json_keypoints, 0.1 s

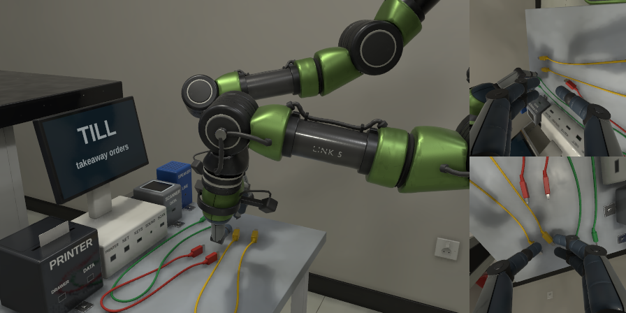R 509 100 75, -1 -6 -100, 96 -28 1, 18, tips 0 -18 145, 12 17 146, -12 17 146. L 450 202 113, 26 -69 -68, 0 71 -71, 25, tips 0 21 145, 12 -21 147, -12 -21 147. Base. Camera 102 818 461, 46 -83 -31, -88 -48 0
{"right": {"points": [509.5, 106.7, 194.5, 490.6, 105.0, 74.5, 526.9, 94.6, 74.8], "thumb": [0.0, -18.0, 145.2], "index": [11.5, 16.9, 146.3], "middle": [-11.5, 16.9, 146.3]}, "left": {"points": [419.4, 284.1, 194.8, 450.3, 217.6, 97.2, 450.1, 186.0, 128.9], "thumb": [0.0, 21.2, 145.5], "index": [11.5, -20.6, 146.9], "middle": [-11.5, -20.6, 146.9]}, "base": [0.0, 0.0, 0.000]}

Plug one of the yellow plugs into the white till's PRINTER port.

{"right": {"points": [508.3, 106.6, 194.7, 489.6, 104.9, 74.7, 525.9, 94.5, 75.1], "index": [11.5, 16.0, 145.9], "middle": [-11.5, 16.0, 145.9]}, "left": {"points": [418.6, 284.1, 195.1, 449.5, 217.7, 97.5, 449.4, 186.0, 129.3], "thumb": [0.0, 21.4, 145.5], "index": [11.5, -20.9, 146.1], "middle": [-11.5, -20.9, 146.1]}, "base": [23.4, -3.6, 0.024]}
